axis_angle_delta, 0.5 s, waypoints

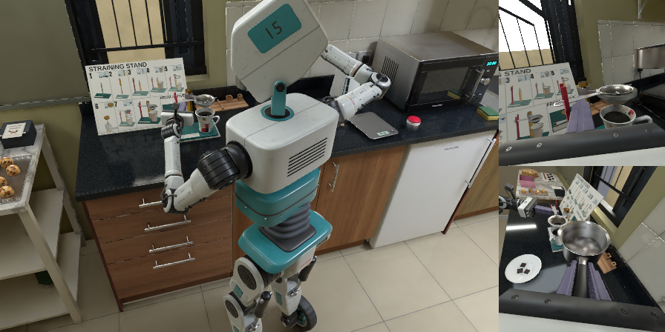R 501 -394 1159, 62 43 -66, 63 -78 7, 26. L 672 -47 1070, 71 -70 -3, -70 -71 0, 0. Base. Camera -581 708 1850, 58 -53 -62, -66 -75 3

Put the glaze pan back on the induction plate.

right position: -9.9 -11.1 -3.2; rotation: 0.28 0.18 -0.94 10.6; gripper: 0.1
left position: 0.1 0.0 0.1; rotation: -0.67 -0.74 -0.07 2.4; gripper: 0.0
base: 0.0 0.0 0.0
